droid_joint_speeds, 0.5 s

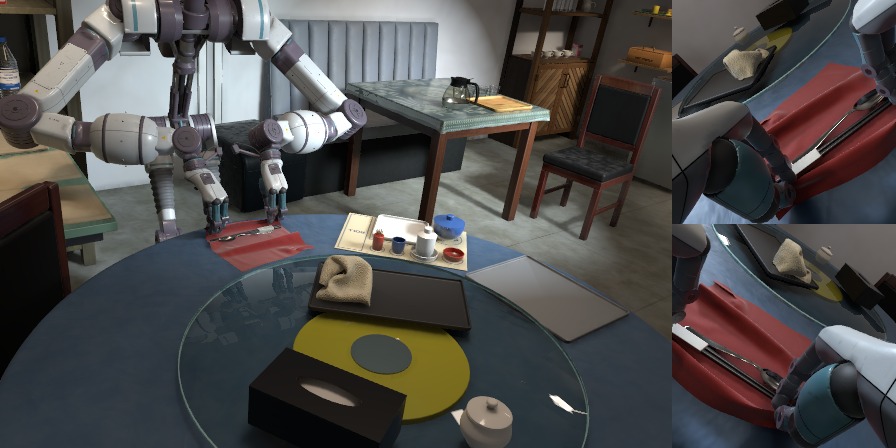R joints 64 48 -73 122 16 -71 68, 597 -104 31, 5 1 -100, 99 14 5, 0, tips 21 55 150, 30 67 153, 6 68 152. L joints 55 43 -64 124 10 -80 69, 581 82 31, 6 -1 -100, -100 3 -6, 0, tips 22 -53 152, 30 -70 155, 6 -66 152. Torso joints 484. Base. Camera 2048 -608 794, -76 48 -43, 49 86 9

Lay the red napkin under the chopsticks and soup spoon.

[0.03, -0.02, 0.02, -0.03, 0.05, 0.00, -0.03, 1.00, 0.000, 0.000, 0.000, 0.000, 0.000, 0.000, 0.000, 0.000, 0.000, 0.03, -0.01, 0.03, -0.03, 0.05, 0.00, -0.03, 1.00, 0.000, 0.000, 0.000, 0.000, 0.002, 0.001, 0.000, 0.001, -0.002, 0.000, 0.000, 0.000, 0.000]
